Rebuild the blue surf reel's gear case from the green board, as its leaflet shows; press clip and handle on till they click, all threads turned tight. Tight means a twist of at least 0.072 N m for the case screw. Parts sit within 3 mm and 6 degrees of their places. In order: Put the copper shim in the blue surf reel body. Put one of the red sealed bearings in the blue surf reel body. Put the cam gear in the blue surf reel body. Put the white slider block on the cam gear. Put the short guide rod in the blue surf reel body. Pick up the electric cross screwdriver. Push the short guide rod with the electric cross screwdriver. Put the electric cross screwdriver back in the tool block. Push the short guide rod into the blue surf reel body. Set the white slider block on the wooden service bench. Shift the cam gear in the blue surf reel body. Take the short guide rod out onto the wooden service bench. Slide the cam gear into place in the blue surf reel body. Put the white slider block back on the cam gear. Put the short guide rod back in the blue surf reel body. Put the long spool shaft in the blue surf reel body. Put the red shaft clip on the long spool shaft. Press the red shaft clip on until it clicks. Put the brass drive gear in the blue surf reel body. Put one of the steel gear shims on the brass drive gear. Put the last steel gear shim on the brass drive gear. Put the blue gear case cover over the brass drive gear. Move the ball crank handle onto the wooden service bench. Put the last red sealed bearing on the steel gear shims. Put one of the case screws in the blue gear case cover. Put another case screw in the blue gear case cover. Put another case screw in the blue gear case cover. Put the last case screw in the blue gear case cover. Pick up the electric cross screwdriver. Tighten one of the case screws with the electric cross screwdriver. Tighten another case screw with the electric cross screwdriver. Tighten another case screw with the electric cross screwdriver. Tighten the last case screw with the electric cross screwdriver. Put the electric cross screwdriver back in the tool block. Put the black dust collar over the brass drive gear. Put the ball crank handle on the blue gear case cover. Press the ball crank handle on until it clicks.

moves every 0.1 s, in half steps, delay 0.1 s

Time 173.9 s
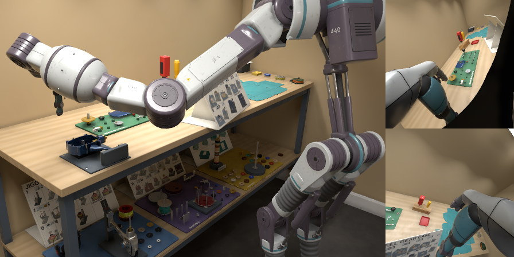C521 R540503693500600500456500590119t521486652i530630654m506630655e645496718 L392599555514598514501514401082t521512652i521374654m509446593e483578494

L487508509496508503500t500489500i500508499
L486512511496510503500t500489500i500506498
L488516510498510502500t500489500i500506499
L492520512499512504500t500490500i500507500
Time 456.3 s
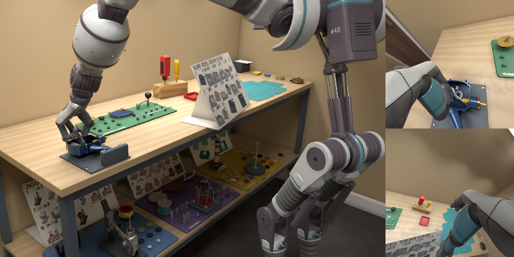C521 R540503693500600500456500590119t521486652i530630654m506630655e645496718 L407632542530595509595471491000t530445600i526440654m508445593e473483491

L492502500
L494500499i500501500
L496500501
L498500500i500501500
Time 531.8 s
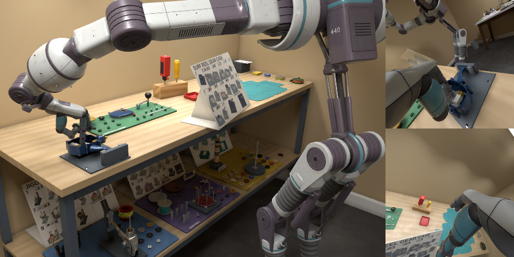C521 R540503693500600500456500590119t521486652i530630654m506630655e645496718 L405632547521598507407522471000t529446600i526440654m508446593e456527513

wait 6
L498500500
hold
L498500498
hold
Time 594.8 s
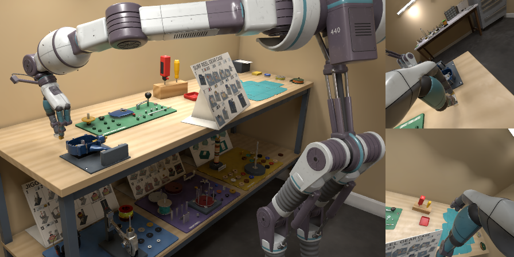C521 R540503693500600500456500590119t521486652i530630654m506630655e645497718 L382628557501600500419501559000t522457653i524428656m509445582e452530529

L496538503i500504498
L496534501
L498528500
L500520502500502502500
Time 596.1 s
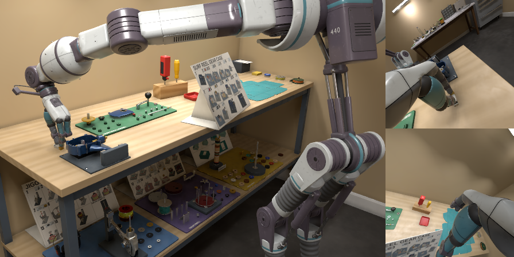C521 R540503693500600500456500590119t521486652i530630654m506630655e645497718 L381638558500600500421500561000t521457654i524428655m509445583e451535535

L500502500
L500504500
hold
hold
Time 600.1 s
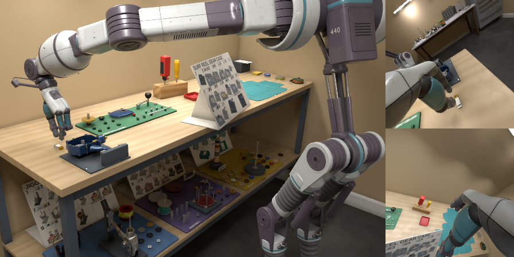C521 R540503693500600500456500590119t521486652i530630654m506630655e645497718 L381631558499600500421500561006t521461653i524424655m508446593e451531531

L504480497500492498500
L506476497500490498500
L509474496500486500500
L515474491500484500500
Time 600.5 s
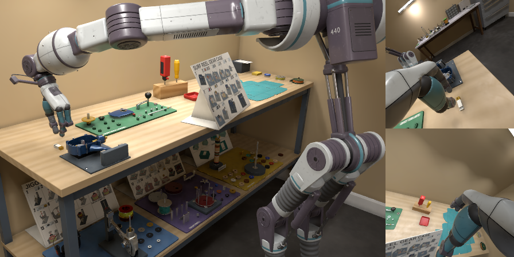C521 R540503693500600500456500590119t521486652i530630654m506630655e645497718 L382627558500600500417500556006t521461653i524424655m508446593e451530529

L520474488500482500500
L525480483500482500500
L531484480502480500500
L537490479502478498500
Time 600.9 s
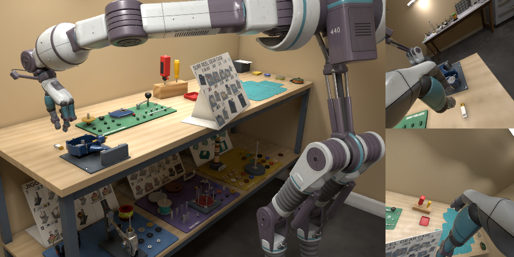C521 R540503693500600500456500590119t521486652i530630654m506630655e645497718 L386622555499600499411500545006t521461653i524424655m508446593e453527522

L540496476502478498500
L542502474500478498500
L542504474500476498500
L538506476502478498500
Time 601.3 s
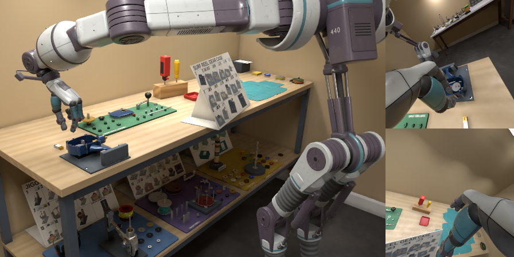C521 R540503693500600500456500590119t521486652i530630654m506630655e645497718 L395621550499600499405500530006t521461653i524423655m508446593e457523511

L534510477502478500500
L529510482502480500500
L524510485502482498500
L517508491502484498500
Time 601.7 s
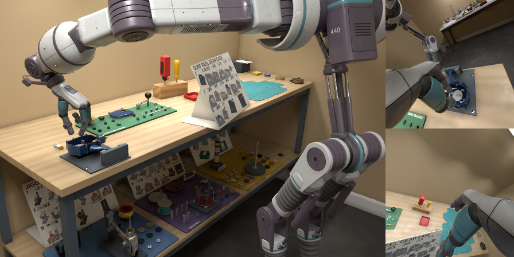C521 R540503693500600500456500590119t521486652i530630654m506630655e645497718 L402622545499600500401499514006t521461653i524423655m508446593e460520502

L511508492500486500500
L507506495500488500500
L504504497500490498500
L502504500502494500500
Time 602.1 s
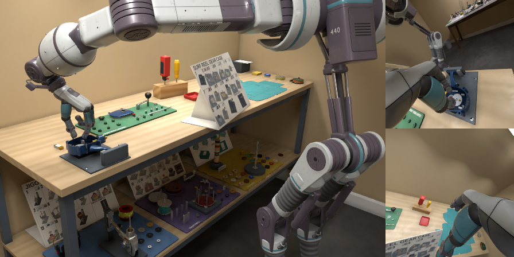C521 R540503693500600500456500590119t521486652i530630654m506630655e645497718 L405624544500600499400500503006t521461653i524423655m508446593e462519499

L500504500502496500500
L500500500500498500500
hold
L500500500
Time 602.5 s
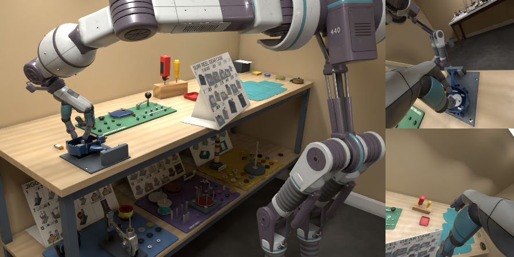C521 R540503693500600500456500590119t521486652i530630654m506630655e645497718 L405625544500600500400500500006t521461653i524423655m508446593e462519499

hold
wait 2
L498512500500504500500
L496522499500508500500
L496524499
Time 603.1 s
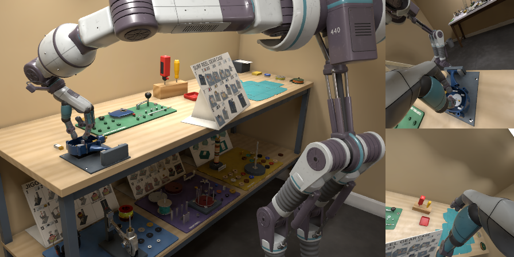C521 R540503693500600500456500590119t521486652i530630654m506630655e645497718 L405625544500600500400500501006t521461653i524423655m508446593e462519500

L498520498
L500514500
L500510500500498502500
L500504500500484500500
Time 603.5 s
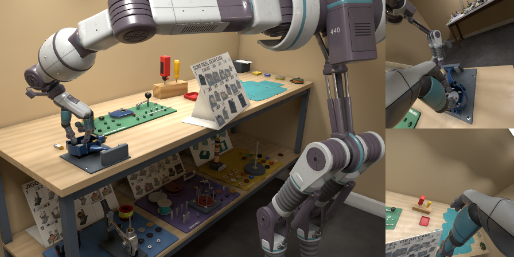C521 R540503693500600500456500590119t521486652i530630654m506630655e645497718 L405630543500600500400500503006t521461653i524423655m508446593e460521502

L500502500500470500500
L500500498500464500500
L502500498500464500500
L502500498502464500500e510496476
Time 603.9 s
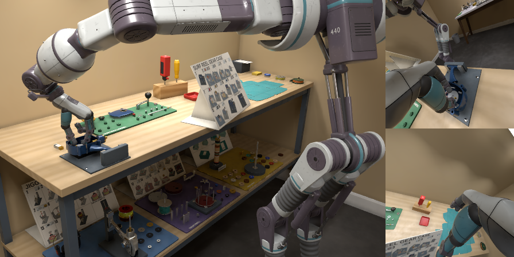C521 R540503693500600500456500590119t521486652i530630654m506630655e645497718 L405631543500600499401500485006t521461653i524423655m508446593e461520501

L502500498502464500500
L500500498502462502500t501500500
L500500498500462502500
L500498498502464500500
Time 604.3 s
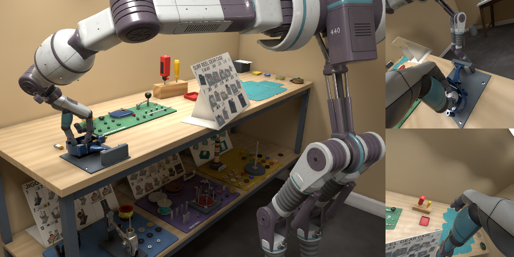C521 R540503693500600500456500590119t521486652i530630654m506630655e645497718 L405631543500600500409500458006t521461653i524423655m508446593e463519497

L498498502502464500500
L498500502502462500500
L500500500502462500500e519494470
L500500500500464502500
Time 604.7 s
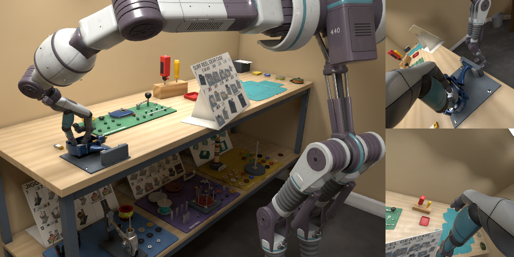C521 R540503693500600500456500590119t521486652i530630654m506630655e645497718 L405631543500600499424500435006t521461653i524423655m508446593e466517492

L500500498500464502500
L504500497502466500500
L502498500502470502500
L500500502502482502500
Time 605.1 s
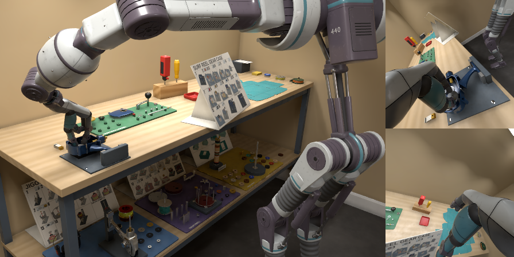C521 R540503693500600500456500590119t521486652i530630654m506630655e645497718 L405630543500600499445500417006t521461653i524423655m508446593e470515486

hold
L500500500500514500500
L500500500500530500500
L498500500500538500500
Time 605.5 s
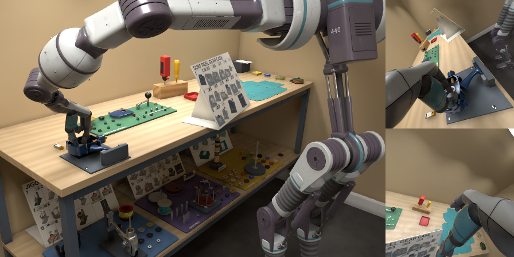C521 R540503693500600500456500590119t521486652i530630654m506630655e645496718 L405630543500600500448500415006t521461653i524423655m508446593e471514485

L498502500500536500500
L500502502500524498500
L500502500498510498500
L500500500498504500500
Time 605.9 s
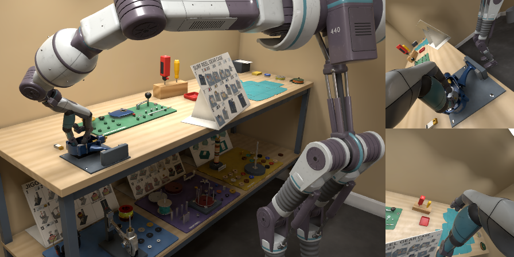C521 R540503693500600500456500590119t521486652i530630654m506630655e645496718 L405631543500600501429501429006t521461653i524423655m508446593e467516490

hold
hold
hold
L500502500
L500504500
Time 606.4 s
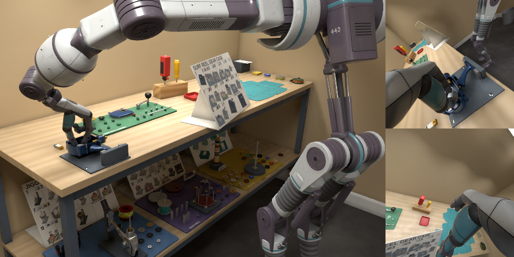C521 R540503693500600500456500590119t521486652i530630654m506630655e645496718 L405631543500600500428500431006t521461653i524423655m508446593e467516491

hold
hold
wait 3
L500502500
L500504500
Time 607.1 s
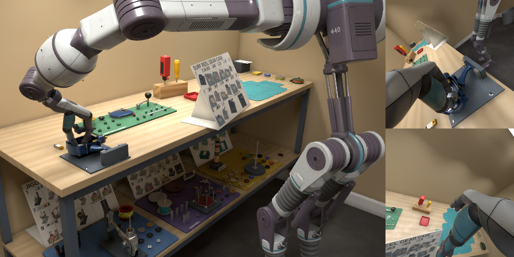C521 R540503693500600500456500590119t521486652i530630654m506630655e645496718 L405631543500600500428500431006t521461653i524423655m508446593e467516491

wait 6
L500502500
hold
hold
hold
hold
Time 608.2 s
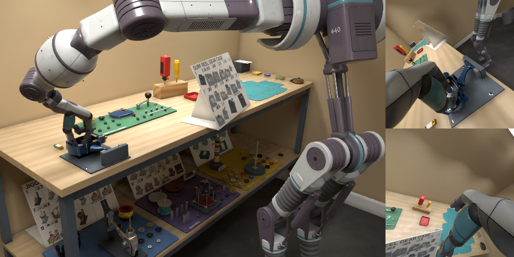C521 R540503693500600500456500590119t521486652i530630654m506630655e645496718 L405632543500600500428500430006t521461653i524424655m508446593e466516491

Li500499501
hold
hold
Li499499500
hold
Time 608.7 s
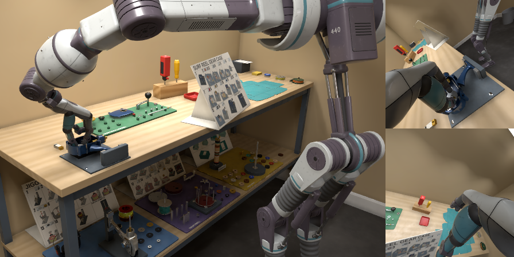C521 R540503693500600500456500590119t521486652i530630654m506630655e645496718 L405632543500600500428500430006t521461653i524423655m508446593e466516491

hold
Lt500498500i500502500
Lt500495500i501505500
hold
Lt500499500i500502500
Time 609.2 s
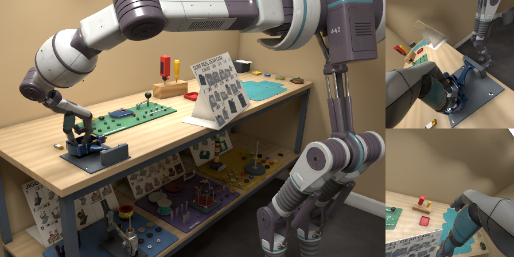C521 R540503693500600500456500590119t521486652i530630654m506630655e645496718 L405632543500600500428500431003t521459653i524425655m508446593e466516491

Lt500497499i500504499m500500499
Lt501493498i501508498m500500496
Lt501491497i502510496
Lm500500496
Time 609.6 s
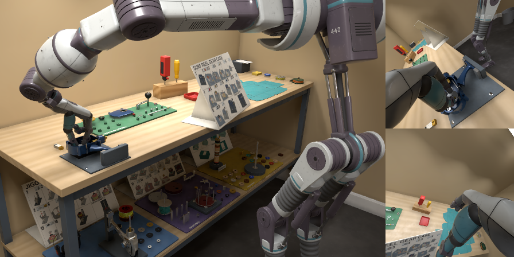C521 R540503693500600500456500590119t521486652i530630654m506630655e645496718 L405632543500600500428500431003t521459653i524426656m509445591e466516491

Lm500500496
Li501510497m500500496
Lm500500496
hold
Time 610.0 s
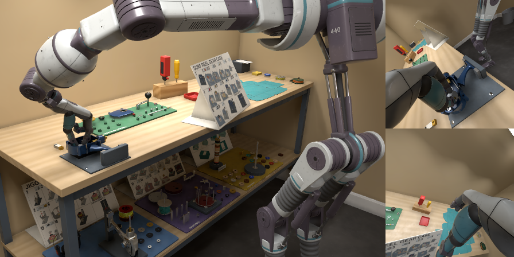C521 R540503693500600500456500590119t521486652i530630654m506630655e645496718 L405632543500600500428500431003t521459653i524426655m509445586e466516491

Lm500500496
hold
Lm500500496
L500500500
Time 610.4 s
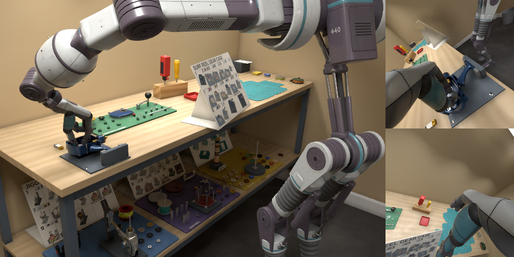C521 R540503693500600500456500590119t521486652i530630654m506630655e645496718 L405632543500600500428500431003t521459653i524426655m509445582e466516491

L500498500m500499497
L500494498
L500492498
L500492500
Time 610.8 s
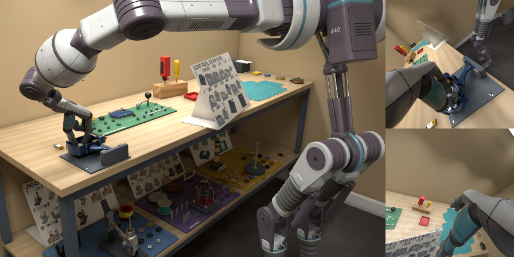C521 R540503693500600500456500590119t521486652i530630654m506630655e645496718 L405631543500600500428500431002t521458653i524426655m509444579e467516491

L500490498
L500488500
L500490500t499507502i499493502m500501507
Lt499504502i499497502m500501515
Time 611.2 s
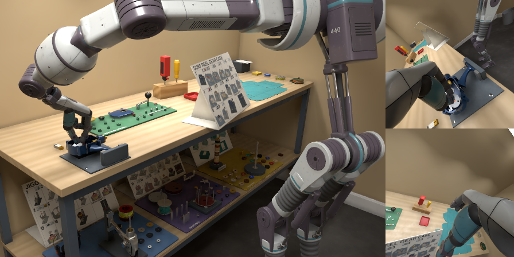C521 R540503693500600500456500590119t521486652i530630654m506630655e645496718 L405629543500600500428500430000t522451651i525433653m509444578e467515490

L500498502t499501502
Li500502501
L500500500t500496500i500504500
Lt500502500i500498500
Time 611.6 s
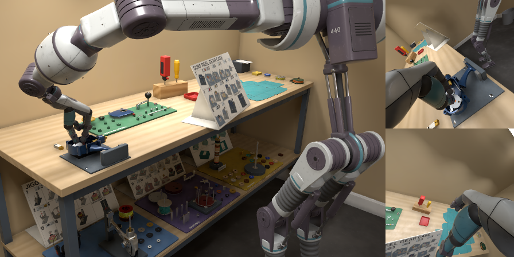C521 R540503693500600500456500590119t521486652i530630654m506630655e645496718 L405628543500600500428500431000t521454653i524430655m509445593e468515490

L500498500498500502500
L500494500496500503500
L502490502493500505500
L501486506492500510500
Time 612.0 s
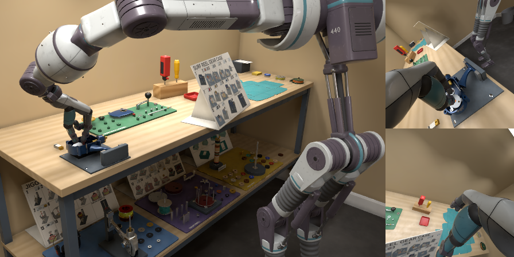C521 R540503693500600500456500590119t521486652i530630654m506630655e645496718 L405627543498600498428497431000t521456653i524428655m509445593e468515489

L502482512488500512500
L501480516487500515500
L500484522487500515500
L499486527487500515500
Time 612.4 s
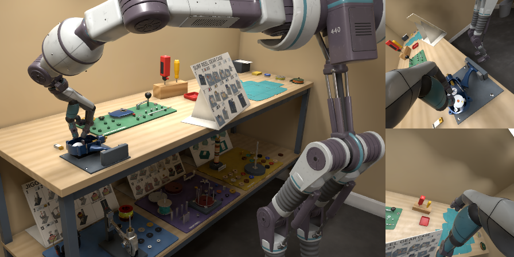C521 R540503693500600500456500590119t521486652i530630654m506630655e645496718 L405624546488599489429484431000t521456653i524428655m509445593e470512486

L499490529486500513500
L499492527488500512500
L500494520491500508500
L499496515495498505500
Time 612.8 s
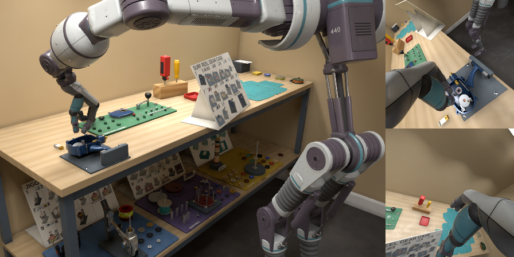C521 R540503693500600500456500590119t521486652i530630654m506630655e645496718 L404622551479596480431471434000t521456653i524428655m509445593e470510486

hold
hold
hold
L500500498500504500500
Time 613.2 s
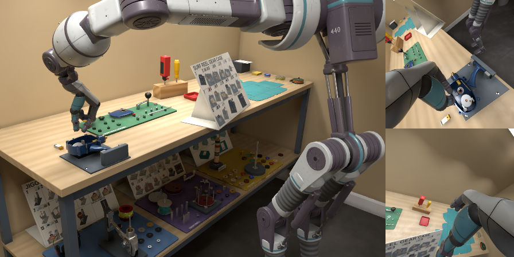C521 R540503693500600500456500590119t521486652i530630654m506630655e645496718 L404621552478595478432469433000t521456653i524428655m509445593e470510487

L502498498502508498500
L502498498503512495500
L504498497504516491500
L503496495504522489500
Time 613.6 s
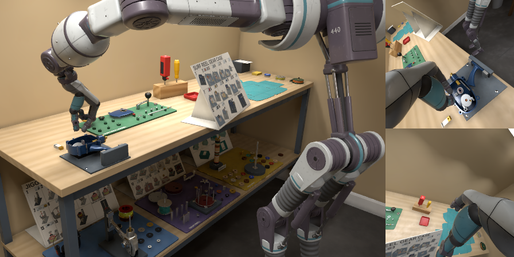C521 R540503693500600500456500590119t521486652i530630654m506630655e645496718 L404621552479596481427472438000t521456653i524428655m509445593e470510487

L503496493504528489500
L505496495506532487500
L505496495505534485500
L503496493505534485500
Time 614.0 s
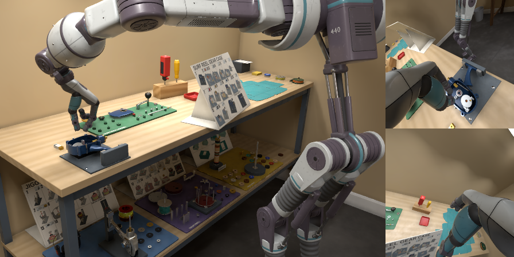C521 R540503693500600500456500590119t521486652i530630654m506630655e645496718 L405620551485598490413482454000t521456653i524428655m509445593e468512489

L503496493505532485500
L503496495505530485500
L503496495506530487500
L501498496504526489500
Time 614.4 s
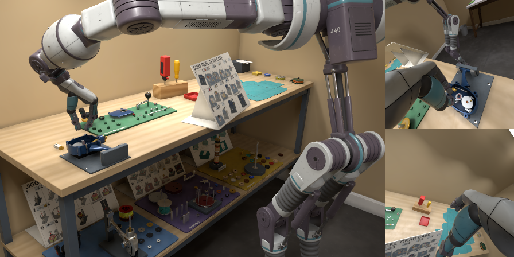C521 R540503693500600500456500590119t521486652i530630654m506630655e645496718 L406619550494600497403493476000t521456653i524428655m509445593e465514494

L501498496502520491500
L502498498501514494500
L502498500499508496500
hold
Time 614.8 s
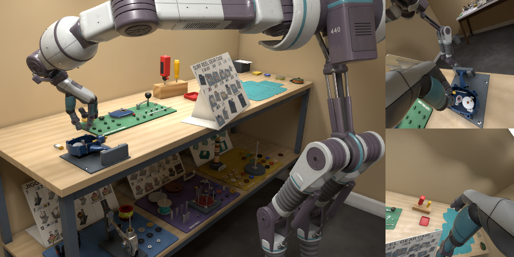C521 R540503693500600500456500590119t521486652i530630654m506630655e645496718 L407618549500600500401500490000t521456653i524428655m509445593e463516497

hold
L500500500500500500500
hold
Lt501500500i500499500
Lt518493500i499489502m499500506
Lt547475489i501445498m498489536
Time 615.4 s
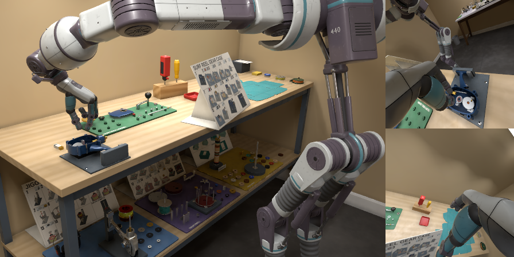C521 R540503693500600500456500590119t521486652i530630654m506630655e645496718 L407618549500600500400500491000t522456653i524428655m509445593e463516498

Lt559454471i503419484m497437561
Lt545439453i508418469m497382538
Lt508437446i511447469m500382500
Lt492458464i510475480
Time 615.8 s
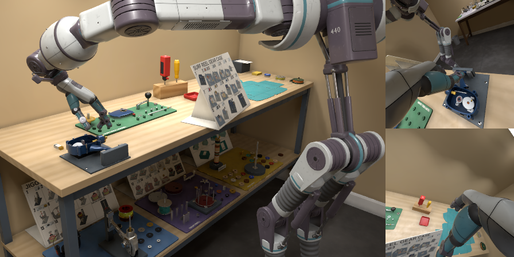C521 R540503693500600500456500590119t521486652i530630654m506630655e645496718 L407618549500600500400500491033t588404619i529342637m505360656e463516498

Lt491482484i507489490
Lt497500501i499508508m500500499
Lt498518512i490545530m499552523
Lt486534516i488587535m500609505
